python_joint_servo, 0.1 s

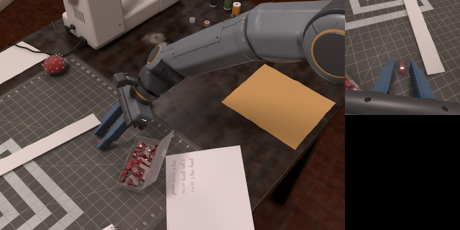R joints -45 58 75 61 42 74, 476 678 921, -18 64 -75, 96 27 0, 34. Torso joints 718. Camera -87 519 1682, 64 -2 -77, -3 -100 0
arm.servo_j([-0.784, 1.019, 1.306, 1.059, 0.724, 1.292])
arm.gripper.move(0.034)
torso.move(0.718)

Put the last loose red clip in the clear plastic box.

arm.servo_j([-0.784, 1.020, 1.304, 1.059, 0.724, 1.293])
arm.gripper.move(0.008)
